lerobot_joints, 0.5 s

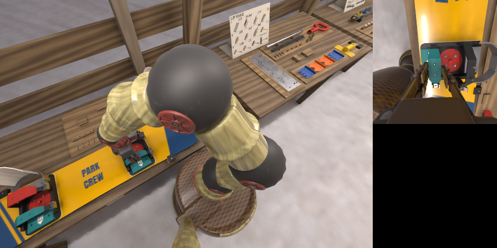R joints -36 -8 39 113 0 36 -50, 356 235 127, 1 0 -100, 100 -8 1, 35. Torso joints 220. Base. Camera 25 155 865, 39 -28 -88, -59 -81 0
{"j1.pos": -35.7, "j2.pos": -8.2, "j3.pos": 39.5, "j4.pos": 112.5, "j5.pos": 0.1, "j6.pos": 35.6, "j7.pos": -49.8, "grip.pos": 26, "t1.pos": 220.1, "forward.pos": 0.0, "left.pos": 0.0, "turn_left.pos": 0.0}

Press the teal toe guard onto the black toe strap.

{"j1.pos": -35.9, "j2.pos": -6.4, "j3.pos": 40.9, "j4.pos": 112.0, "j5.pos": -0.3, "j6.pos": 33.2, "j7.pos": -49.3, "grip.pos": 0, "t1.pos": 219.3, "forward.pos": -0.1, "left.pos": -0.1, "turn_left.pos": 0.0}
